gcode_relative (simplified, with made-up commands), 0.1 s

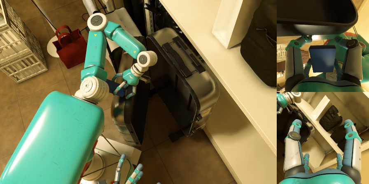R 402 19 941, 32 95 -7, 95 -32 -5, 126, tips 0 -73 123, 72 0 123, 0 72 123, -72 0 123. L 162 355 757, -51 -52 -68, 85 -42 -32, 85, tips 0 47 123, 44 0 123, 0 -51 123, -51 0 123. Camera 512 -45 1724, -24 38 -89, 93 34 -11

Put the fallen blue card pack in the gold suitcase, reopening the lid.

T2 G91 G1 X-0.3 Y0.2 Z-0.9 A0.0 B0.0 C0.0 S70.2
